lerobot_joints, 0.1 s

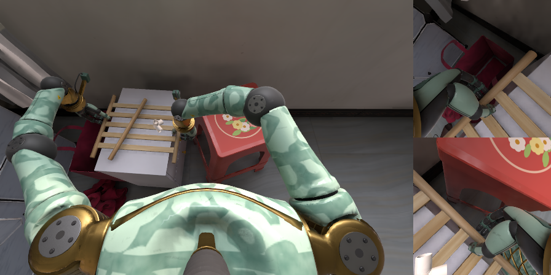R joints 101 -17 51 71 117 52 -10, 374 105 404, 7 64 -76, -5 -76 -65, 25, tips 13 20 104, 18 57 105, 4 58 105. L joints 74 53 99 42 85 78 -105, 439 397 406, -2 -58 -82, -7 -81 58, 24, tips 13 -21 104, 18 -58 106, 3 -58 105. Torso joints 247. Head 0 66. Camera 115 3 964, 40 0 -92, 0 -100 0
{"right_j1.pos": 101.3, "right_j2.pos": -16.5, "right_j3.pos": 50.8, "right_j4.pos": 71.0, "right_j5.pos": 117.4, "right_j6.pos": 51.8, "right_j7.pos": -10.3, "right_grip.pos": 31, "right_thumb_x.pos": 13.1, "right_thumb_y.pos": 19.9, "right_thumb_z.pos": 104.3, "right_index_x.pos": 18.0, "right_index_y.pos": 57.3, "right_index_z.pos": 105.3, "right_middle_x.pos": 3.9, "right_middle_y.pos": 57.6, "right_middle_z.pos": 105.4, "left_j1.pos": 74.1, "left_j2.pos": 53.1, "left_j3.pos": 98.8, "left_j4.pos": 42.4, "left_j5.pos": 84.9, "left_j6.pos": 78.2, "left_j7.pos": -105.1, "left_grip.pos": 30, "left_thumb_x.pos": 13.2, "left_thumb_y.pos": -21.2, "left_thumb_z.pos": 104.4, "left_index_x.pos": 18.3, "left_index_y.pos": -57.8, "left_index_z.pos": 105.8, "left_middle_x.pos": 3.0, "left_middle_y.pos": -57.7, "left_middle_z.pos": 105.1, "t1.pos": 247.4, "pan.pos": 0.0, "tilt.pos": 66.0}

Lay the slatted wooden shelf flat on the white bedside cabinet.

{"right_j1.pos": 101.3, "right_j2.pos": -16.5, "right_j3.pos": 50.8, "right_j4.pos": 71.0, "right_j5.pos": 117.5, "right_j6.pos": 51.9, "right_j7.pos": -10.3, "right_grip.pos": 37, "right_thumb_x.pos": 13.2, "right_thumb_y.pos": 17.5, "right_thumb_z.pos": 104.2, "right_index_x.pos": 18.0, "right_index_y.pos": 60.8, "right_index_z.pos": 105.3, "right_middle_x.pos": 3.9, "right_middle_y.pos": 61.0, "right_middle_z.pos": 105.4, "left_j1.pos": 74.1, "left_j2.pos": 53.1, "left_j3.pos": 98.8, "left_j4.pos": 42.3, "left_j5.pos": 84.9, "left_j6.pos": 78.2, "left_j7.pos": -105.1, "left_grip.pos": 38, "left_thumb_x.pos": 13.3, "left_thumb_y.pos": -17.7, "left_thumb_z.pos": 104.4, "left_index_x.pos": 18.3, "left_index_y.pos": -61.0, "left_index_z.pos": 105.7, "left_middle_x.pos": 2.9, "left_middle_y.pos": -60.4, "left_middle_z.pos": 105.1, "t1.pos": 247.4, "pan.pos": 0.0, "tilt.pos": 66.0}
